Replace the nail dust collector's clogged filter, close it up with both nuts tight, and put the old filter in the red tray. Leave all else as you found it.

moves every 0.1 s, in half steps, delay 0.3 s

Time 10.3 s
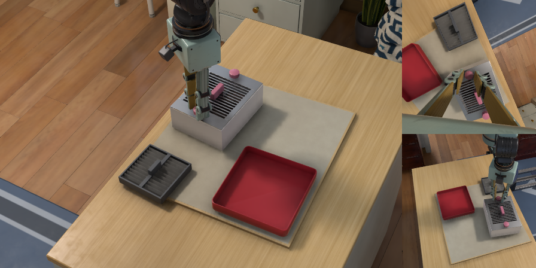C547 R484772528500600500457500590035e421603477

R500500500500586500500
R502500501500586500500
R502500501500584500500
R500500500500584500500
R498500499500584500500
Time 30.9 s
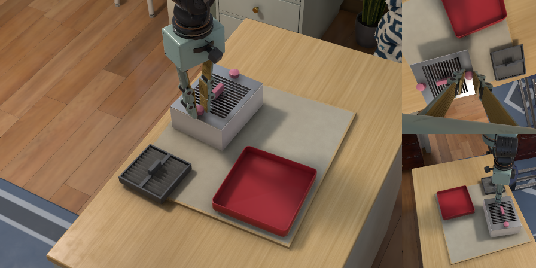C547 R484772528500600500421500439026e421602477

R500500500500416500500
R500500500500416500500
R500500500500414500500
R500500500500414500500
R500500500500414500500
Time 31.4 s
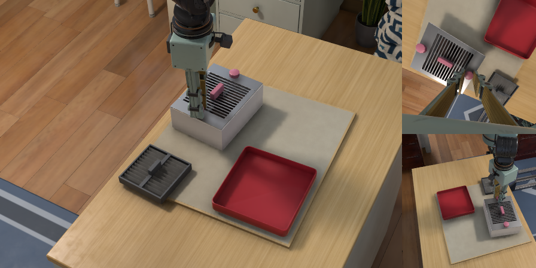C547 R484772528500600500486500401026e421602476

R500500500500416500500
R500500500500416500500
R500500500500414500500
R500500500500414500500
R500500500500416500500
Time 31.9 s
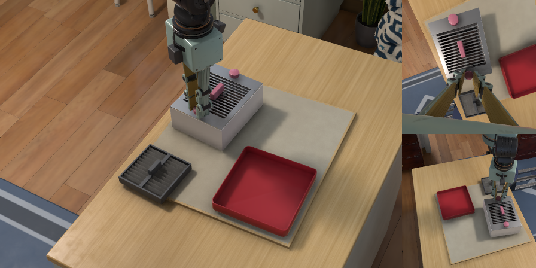C547 R484772528500600500560500420026e421602476

R500500500500416500500
R500500500500414500500
R500500500500414500500
R500500500500416500500
R500500500500416500500
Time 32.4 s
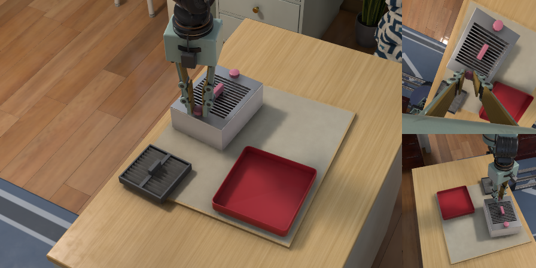C547 R484772528500600500599500485026e421602477

R500500500500416500500
R500500500500414500500
R501500498500414500500
R501500498500416500500
R500500500500416500500
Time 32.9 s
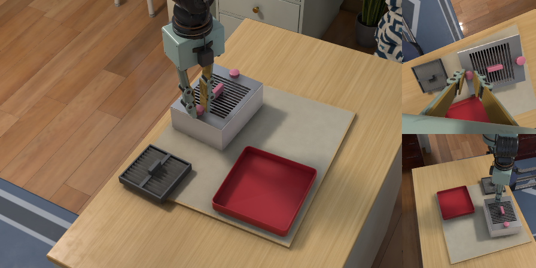C547 R484772528500600500581500558026e420602477

R500500500500414500500
R500500500500414500500
R502500501500416500500
R502500501500416500500
R502500501500434500510
